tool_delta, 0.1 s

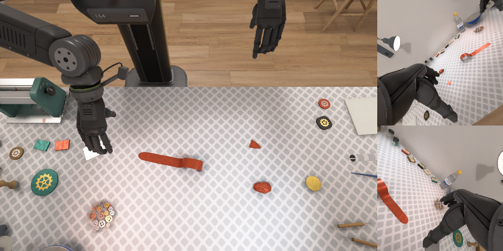R -208 482 167, 0 100 0, -1 0 -100, 81, tips 13 -10 103, 18 89 104, 3 90 105, -11 90 102, -24 88 86. L 166 400 391, 0 100 0, 1 0 100, 77, tips 13 10 103, 16 -89 104, 3 -70 103, -11 -75 103, -23 -82 89. Camera 698, -1 93 36, 100 1 0

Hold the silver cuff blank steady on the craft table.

R500500500500500500500 L500500500500500500483i497500500m502534464r502543457l506551473
